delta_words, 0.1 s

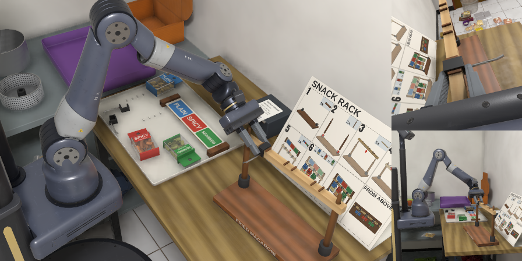R 171 912 955, 52 55 -65, -78 0 -63, 30. Base. Camera 1121, 0 67 75, 100 0 0

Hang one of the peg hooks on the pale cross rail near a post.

R right 1 down 3 near 1 close 5
